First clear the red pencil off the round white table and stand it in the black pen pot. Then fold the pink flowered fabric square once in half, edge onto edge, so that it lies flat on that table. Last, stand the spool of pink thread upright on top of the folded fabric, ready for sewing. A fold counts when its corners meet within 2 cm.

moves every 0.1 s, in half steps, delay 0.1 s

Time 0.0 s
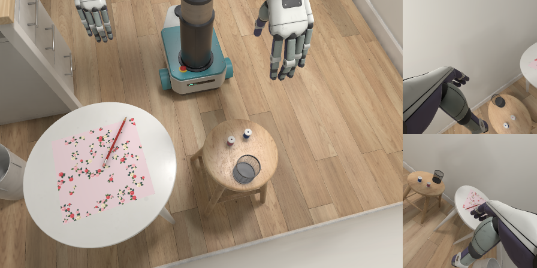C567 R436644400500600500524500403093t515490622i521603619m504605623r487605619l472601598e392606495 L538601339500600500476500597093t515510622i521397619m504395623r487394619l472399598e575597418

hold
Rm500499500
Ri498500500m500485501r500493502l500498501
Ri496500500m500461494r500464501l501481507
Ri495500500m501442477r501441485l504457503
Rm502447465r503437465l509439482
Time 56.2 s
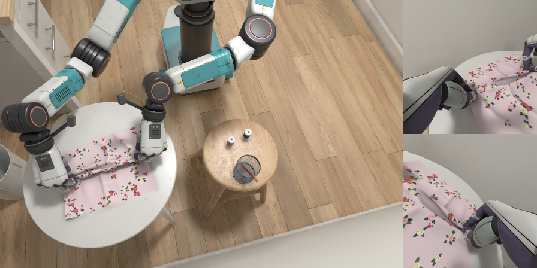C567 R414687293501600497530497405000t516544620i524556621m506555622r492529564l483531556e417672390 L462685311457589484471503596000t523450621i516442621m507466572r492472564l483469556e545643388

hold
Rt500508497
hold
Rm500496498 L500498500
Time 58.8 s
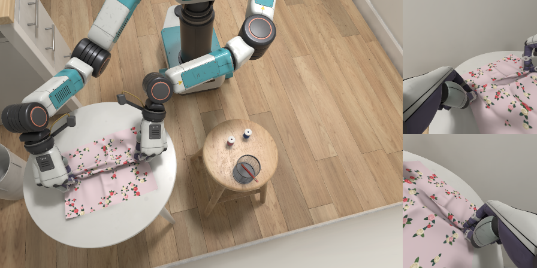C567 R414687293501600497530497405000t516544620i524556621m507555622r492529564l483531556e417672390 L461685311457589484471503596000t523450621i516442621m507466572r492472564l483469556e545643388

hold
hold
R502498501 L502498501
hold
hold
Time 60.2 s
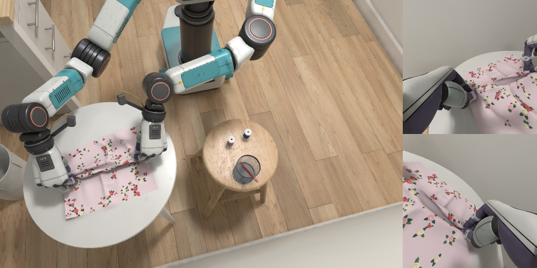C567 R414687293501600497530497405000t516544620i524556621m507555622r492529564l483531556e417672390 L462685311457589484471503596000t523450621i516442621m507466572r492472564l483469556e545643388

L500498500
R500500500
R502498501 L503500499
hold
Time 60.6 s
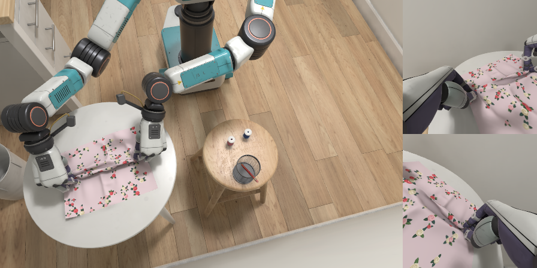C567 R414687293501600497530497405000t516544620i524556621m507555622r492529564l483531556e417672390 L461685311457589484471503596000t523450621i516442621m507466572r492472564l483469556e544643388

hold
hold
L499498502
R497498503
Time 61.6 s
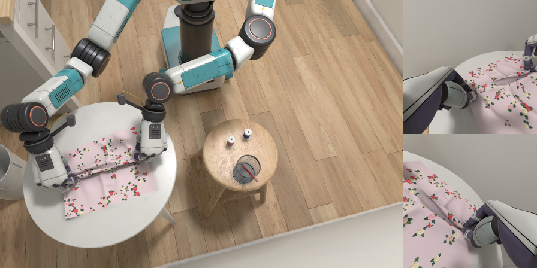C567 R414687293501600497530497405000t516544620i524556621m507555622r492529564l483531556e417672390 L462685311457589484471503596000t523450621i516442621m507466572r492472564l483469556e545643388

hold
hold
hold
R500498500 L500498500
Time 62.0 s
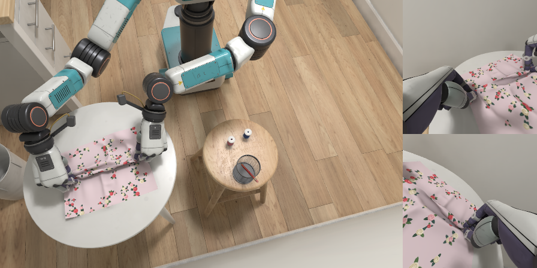C567 R414687293501600497530497405000t516544620i524556621m507555622r492529564l483531556e417672390 L462685311457589484471503596000t523450621i516442621m507466572r492472564l483469556e545643388

R500500500 L498498499
R499498502 L497498501
hold
hold
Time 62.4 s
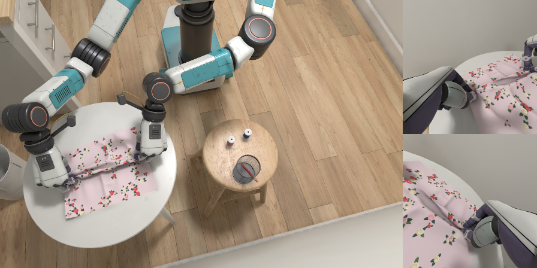C567 R414687293501600497530497405000t516544620i524556621m507555622r492529564l483531556e417672390 L461685311457589484471503596000t523450621i516442621m507466572r492472564l483469556e545643388

R500500500
hold
R503498499
hold
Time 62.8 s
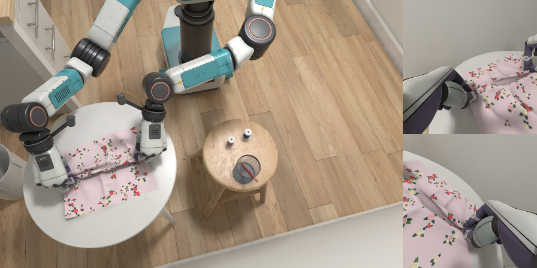C567 R414687293501600497530497405000t516544620i524556621m507555622r492529564l483531556e417672390 L461685311457589484471503596000t523450621i516442621m507466572r492472564l483469556e545643388

hold
hold
hold
hold
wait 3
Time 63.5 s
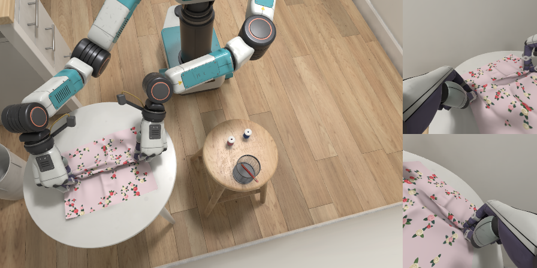C567 R414687293501600497530497405000t516544620i524556621m507555622r492529564l483531556e417672390 L462685311457589484471503596000t523450621i516442621m507466572r492472564l483469556e545643388

hold
L500498500
R502500501 L503498499
R502498501 L503498499
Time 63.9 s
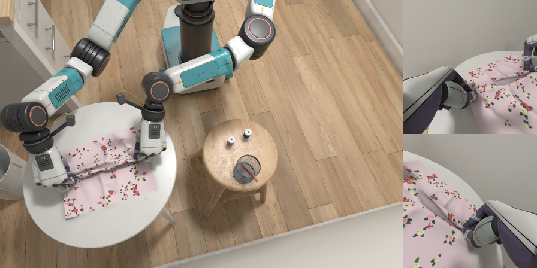C567 R414687293501600497530497405000t516544620i524556621m507555622r492529564l483531556e417672390 L461685312457589484471503596000t523450621i516442621m507466572r492472564l483469556e544643388

hold
hold
hold
hold
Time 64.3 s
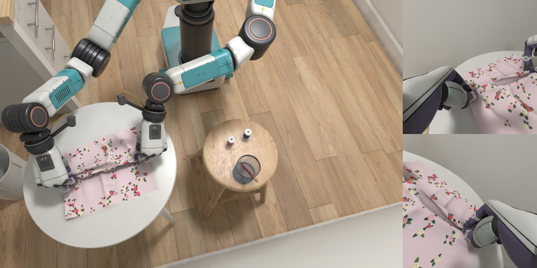C567 R414687293501600497530497405000t516544620i524556621m507555622r492529564l483531556e417672390 L462685311457589484471503596000t523450621i516442621m507466572r492472564l483469556e545643388

R497498503
hold
R499496502498500499500 L499496502
R500490500496498498500 L500490500498496499500
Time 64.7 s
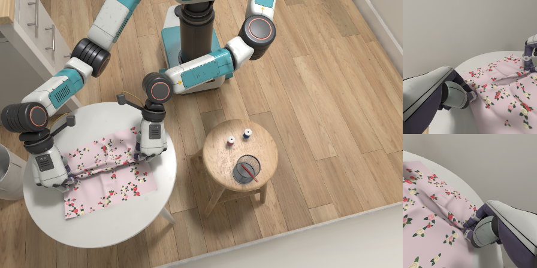C567 R414687293501600496530496405000t516544620i524556621m507555622r492529564l483531556e417672390 L461685311457589484471503596000t523450621i516442621m507466572r492472564l483469556e545643388

R500480500495496498500 L502480501496494498500
R499470502493498497500 L501472503493498497500
R499468502493500497500 L504472502490500498500
R500480500 L502482501e506486496
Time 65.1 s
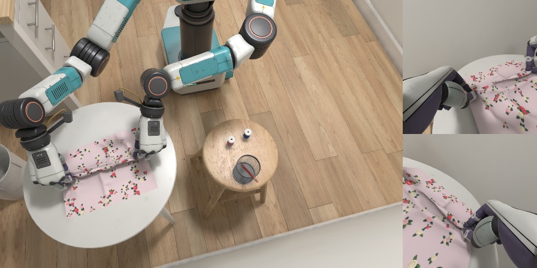C567 R414682293503600492532492406000t516544620i524556621m507555622r492529564l483531556e416672390 L462681311459589480469507595000t523450620i516442621m507466572r492472564l483469556e545641387

R500492500
hold
R500500500 L502502501
R497498501 L500500500
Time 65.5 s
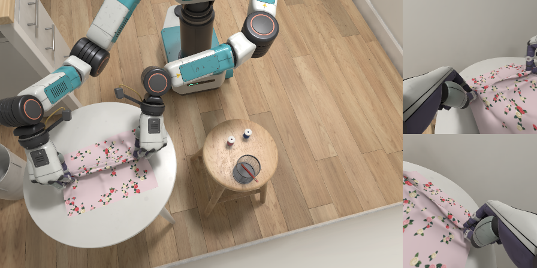C567 R415681293503600491532491406000t516544620i524556621m507555622r492529564l483531556e416672390 L462679311459589478468509594000t523450620i516442621m507466572r492472564l483469556e546639387

hold
L497498501
hold
hold
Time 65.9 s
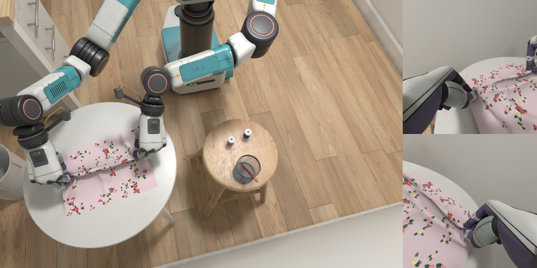C567 R414681293503600491531491406000t516544620i524556621m507555622r492529564l483531556e416671390 L462679311459589478469509595000t523450620i516442621m507466572r492472564l483469556e545639387

hold
L504498502
hold
hold
hold
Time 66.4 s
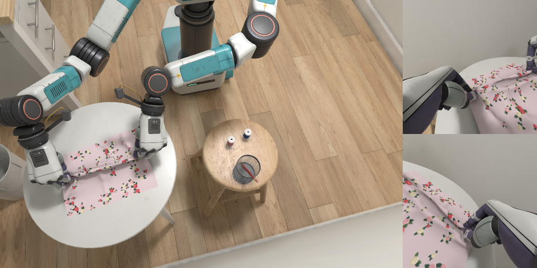C567 R414681293503600491532491406000t516544620i524556621m507555622r492529564l483531556e416672390 L462679311459589478468509594000t523450620i516442621m507466572r492472564l483469556e546639387

hold
R499498502 L499498502
hold
R503500499
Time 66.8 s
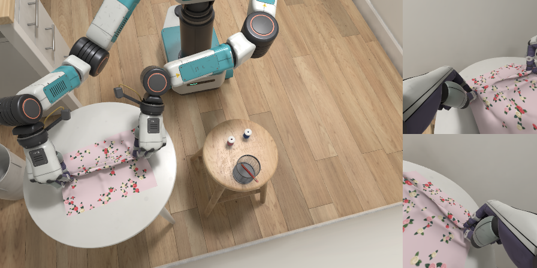C567 R414681293503600491531491406000t516544620i524556621m507555622r492529564l483531556e416672391 L462679312459589478469509595000t523450620i516442621m507466572r492472564l483469556e546639387

hold
R503498499
L500498500
R499498502
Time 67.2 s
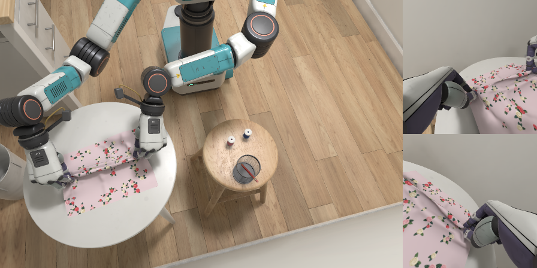C567 R414681293503600491532491406000t516544620i524556621m507555622r492529564l483531556e416672390 L462679311459589478468509594000t523450620i516442621m507466572r492472564l483469556e546640387

hold
R497498503
hold
hold
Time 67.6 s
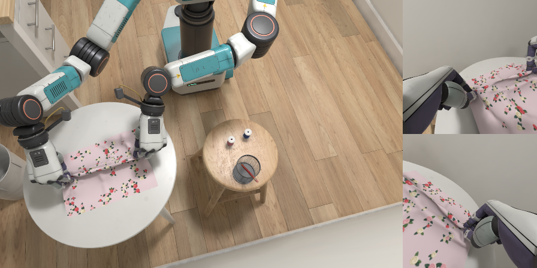C567 R414681293503600491531491406000t516544620i524556621m507555622r492529564l483531556e416672390 L462679311459589478469509595000t523450620i516442621m507466572r492472564l483469556e546640387

R502498501
hold
L499498502
R500500500
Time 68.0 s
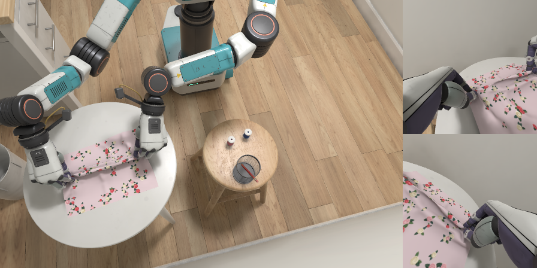C567 R415681293503600491532491406000t516544620i524556621m507555622r492529564l483531556e416672390 L462679311459589478468509594000t523450620i516442621m507466572r492472564l483469556e546639387

R497500501
hold
hold
hold
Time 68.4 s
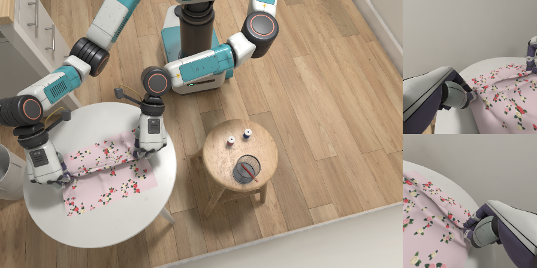C567 R414681293503600491531491406000t516544620i524556621m507555622r492529564l483531556e416672390 L462679311459589478469509595000t523450620i516442621m507466572r492472564l483469556e546640387

hold
R503498499
hold
R502498501
hold
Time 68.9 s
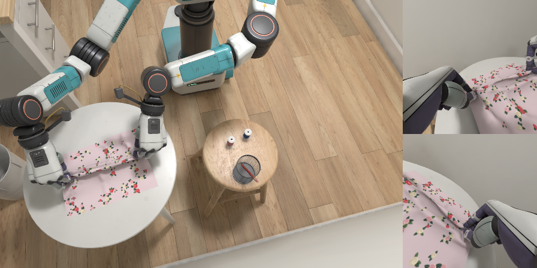C567 R414681293503600491531491406000t516544620i524556621m507555622r492529564l483531556e416672390 L462679311459589478469509595000t523450620i516442621m507466572r492472564l483469556e546640387

hold
hold
hold
hold
L499498502
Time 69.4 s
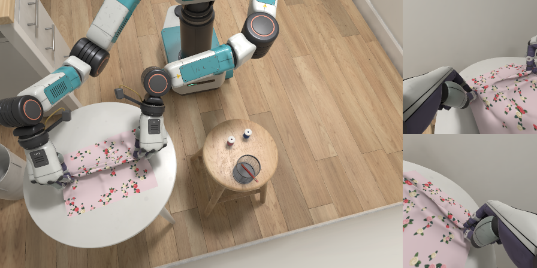C567 R414681293503600491531491406000t516544620i524556621m507555622r492529564l483531556e416672390 L462680311459589478469509595000t523450620i516442621m507466572r492472564l483469556e546640387

hold
R503498499
R503498499 L503498499
hold
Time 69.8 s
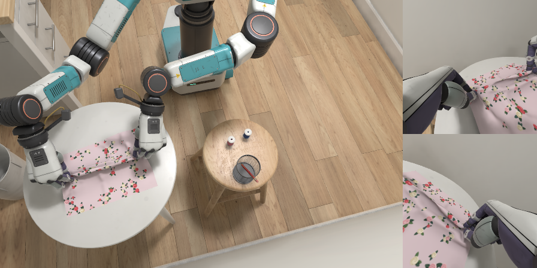C567 R414681293503600491532491406000t516544620i524556621m507555622r492529564l483531556e416672390 L462679311459589478469509594000t523450620i516442621m507466572r492472564l483469556e546640387

hold
R500498500
R499498502
R497498503
hold
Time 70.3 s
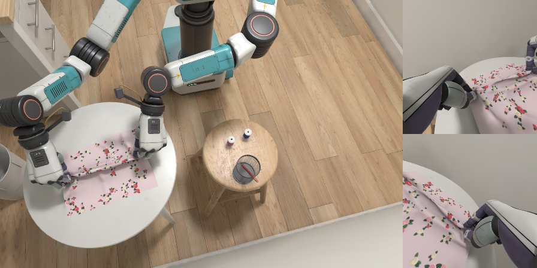C567 R414681293503600491532491406000t516544620i524556621m507555622r492529564l483531556e416672390 L462679311459589478469509594000t523450620i516442621m507466572r492472564l483469556e546640387

hold
R502500501
hold
hold
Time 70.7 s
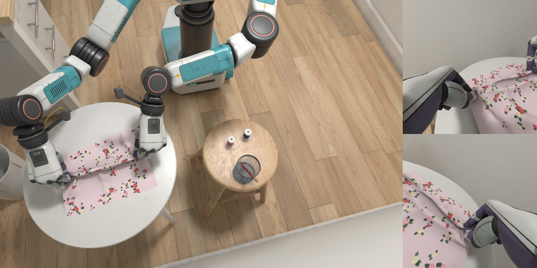C567 R414681293503600491531491406000t516544620i524556621m507555622r492529564l483531556e416672390 L462679311459589478469509595000t523450620i516442621m507466572r492472564l483469556e546640387

hold
L500498500
R497498501
hold
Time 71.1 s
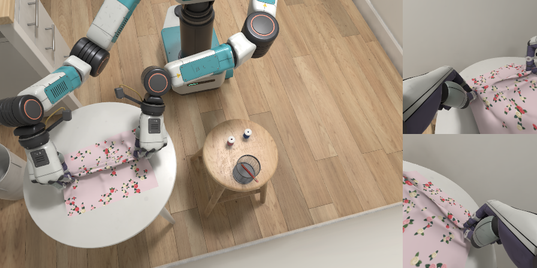C567 R415681293503600491532491406000t516544620i524556621m507555622r492529564l483531556e416672390 L462679311459589478468509594000t523450620i516442621m507466572r492472564l483469556e546640387

hold
L499500502
hold
hold
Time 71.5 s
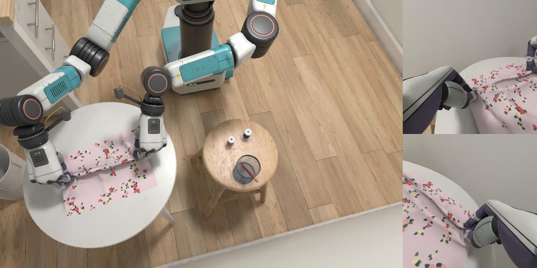C567 R414681293503600491531491406000t516544620i524556621m507555622r492529564l483531556e416672390 L462680311459589478469509595000t523450620i516442621m507466572r492472564l483469556e546640387

L503498499
hold
R502496501 L502496501
R500480500496500500500 L501482503496500498500
R498462499494500499500 L504464502491500496500
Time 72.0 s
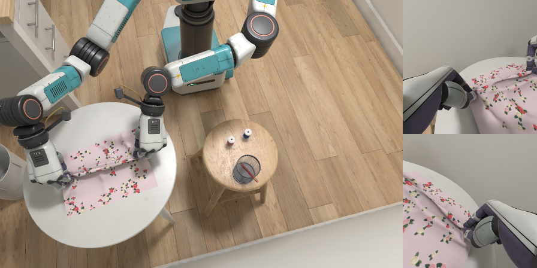C567 R414681293503600491531491406000t516544620i524556621m507555622r492529564l483531556e416672390 L462679311459589478469509595000t523450620i516442621m507466572r492472564l483469556e546640387

R502452496493500497500 L507456499489500495500
R508452493493500497500 L511456494488500497500
R513454486493500497500 L516456488488500497500e515474496
R520454480492500499500 L523456482491500496500
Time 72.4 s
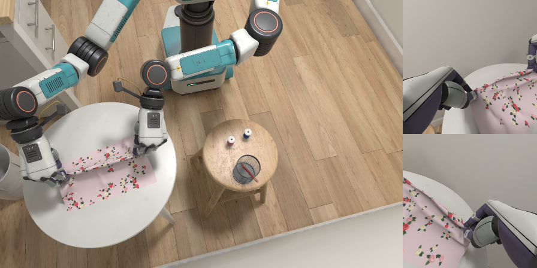C567 R415672292505599486531485406000t516544620i524556621m507555622r492529564l483531556e416669389 L464671310462588471469517594000t523450621i516442621m507466572r492472564l483469556e548636386

R527456475492500499500 L532456477491500496500
R532456468493500497500 L536458473488500497500
R535458465491500496500 L539460467488500497500
R541466463490500498500 L543468462488500497500i506530486
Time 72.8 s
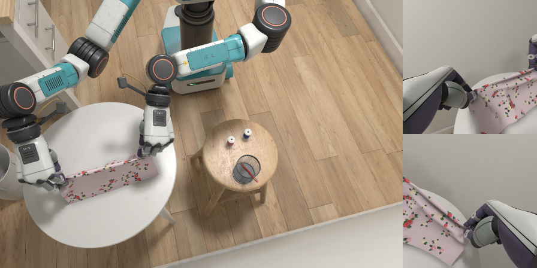C567 R420662286507598480531479407000t516544620i524556621m507555622r492529564l483531556e419665384 L470662305464586465470525592000t523450621i516442621m507466572r492472564l483469556e552631386

R539476467492500499500 L536478468488500497500
R528484477493500497500 L528486477488500497500
R514492489495500498500 L514492489e509492500
hold
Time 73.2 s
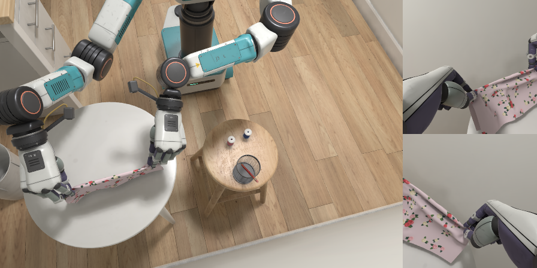C567 R428657279509596475531473409000t516544620i524556621m507555622r492529564l483531556e424662379 L478657298466584457470533589000t523450621i516442621m507466572r492472564l483469556e556630385

hold
R497498503 L497500503
hold
L499498502
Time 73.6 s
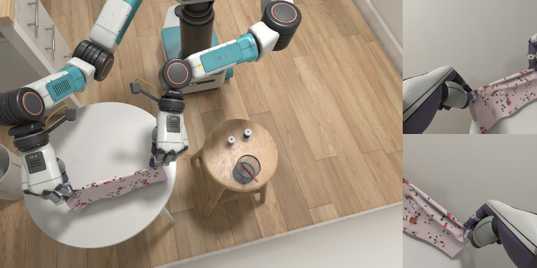C567 R428656278509596474530472409000t516544620i524556621m507555622r492529564l483531556e424662379 L478657298466584457470534589000t523450621i516442621m507466572r492472564l483469556e557629385

hold
hold
hold
hold
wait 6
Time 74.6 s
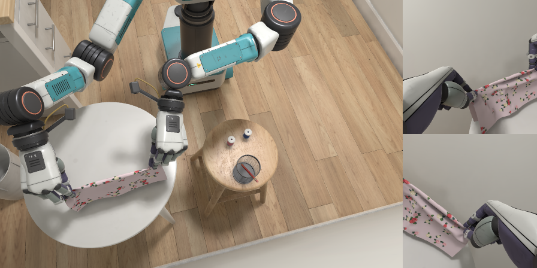C567 R428656279509596474530472409000t516544620i524556621m507555622r492529564l483531556e424662379 L478656298466584457470534589000t523450621i516442621m507466572r492472564l483469556e557629385

hold
hold
R500498500
R498500499
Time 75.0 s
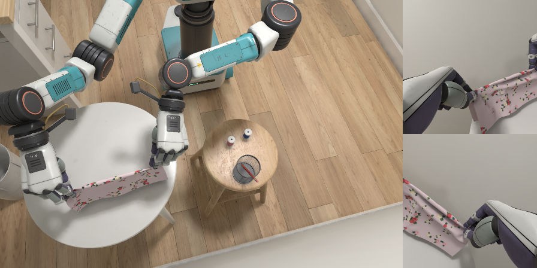C567 R429656279509596474531472409000t516544620i524556621m507555622r492529564l483531556e424662379 L479656298466584457470534589000t523450621i516442621m507466572r492472564l483469556e557629386

hold
hold
R499498502
hold
